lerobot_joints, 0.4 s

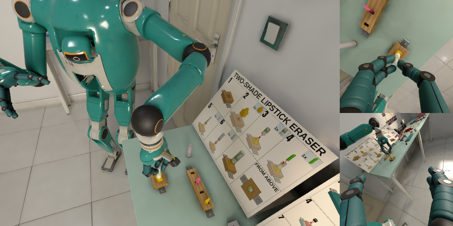R joints 21 13 3 132 69 -84 84, 391 -47 214, 33 89 -32, 80 -44 -41, 126, tips 0 -75 146, 12 74 147, -12 74 147. L joints 63 70 -51 80 -99 93 -6, 494 426 90, -9 7 -99, 87 -48 -12, 2, tips 0 10 146, 12 -10 148, -12 -7 146. Torso joints 470. Base. Camera 794 500 615, -73 -11 -68, -18 98 4
{"right_j1.pos": 21.1, "right_j2.pos": 12.6, "right_j3.pos": 2.6, "right_j4.pos": 132.3, "right_j5.pos": 68.7, "right_j6.pos": -83.5, "right_j7.pos": 84.5, "right_grip.pos": 100, "right_thumb_x.pos": 0.0, "right_thumb_y.pos": -74.9, "right_thumb_z.pos": 145.6, "right_index_x.pos": 11.5, "right_index_y.pos": 73.6, "right_index_z.pos": 146.7, "right_middle_x.pos": -11.5, "right_middle_y.pos": 73.6, "right_middle_z.pos": 146.7, "left_j1.pos": 62.6, "left_j2.pos": 69.5, "left_j3.pos": -50.6, "left_j4.pos": 79.9, "left_j5.pos": -99.5, "left_j6.pos": 92.8, "left_j7.pos": -6.5, "left_grip.pos": 1, "left_thumb_x.pos": 0.0, "left_thumb_y.pos": 9.8, "left_thumb_z.pos": 145.8, "left_index_x.pos": 11.5, "left_index_y.pos": -10.5, "left_index_z.pos": 147.9, "left_middle_x.pos": -11.5, "left_middle_y.pos": -7.3, "left_middle_z.pos": 145.9, "t1.pos": 470.2, "forward.pos": 0.0, "left.pos": 0.0, "turn_left.pos": 0.0}

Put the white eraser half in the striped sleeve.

{"right_j1.pos": 21.1, "right_j2.pos": 12.6, "right_j3.pos": 2.6, "right_j4.pos": 132.3, "right_j5.pos": 68.7, "right_j6.pos": -83.5, "right_j7.pos": 84.5, "right_grip.pos": 100, "right_thumb_x.pos": 0.0, "right_thumb_y.pos": -74.9, "right_thumb_z.pos": 145.6, "right_index_x.pos": 11.5, "right_index_y.pos": 73.6, "right_index_z.pos": 146.8, "right_middle_x.pos": -11.5, "right_middle_y.pos": 73.6, "right_middle_z.pos": 146.8, "left_j1.pos": 61.6, "left_j2.pos": 69.2, "left_j3.pos": -51.2, "left_j4.pos": 80.3, "left_j5.pos": -100.6, "left_j6.pos": 91.3, "left_j7.pos": -8.3, "left_grip.pos": 0, "left_thumb_x.pos": 0.0, "left_thumb_y.pos": 6.7, "left_thumb_z.pos": 144.4, "left_index_x.pos": 11.5, "left_index_y.pos": -5.6, "left_index_z.pos": 146.1, "left_middle_x.pos": -11.5, "left_middle_y.pos": -7.4, "left_middle_z.pos": 145.9, "t1.pos": 470.2, "forward.pos": 0.1, "left.pos": 0.0, "turn_left.pos": 0.0}
